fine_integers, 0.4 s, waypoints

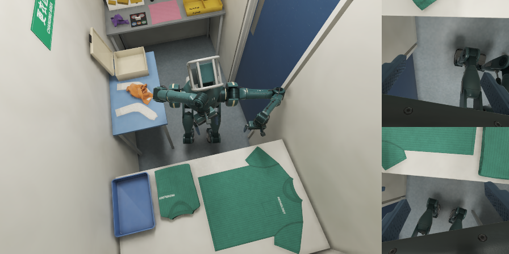R 404 7 500, 31 18 -93, 49 -87 -1, 110. L 305 359 197, 0 0 -100, 0 -100 0, 110. Base. Camera 831 -63 1505, -40 -2 -92, 1 100 -3
40358,668,50028,-28943,-7624,-5437,11000,30508,35880,19692,31415,-3,-3,11000,0,0,0

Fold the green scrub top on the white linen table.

40460,-2362,47399,-30674,-942,-5711,11000,30502,35892,19688,31416,-2,-1,11000,-1,-1,0
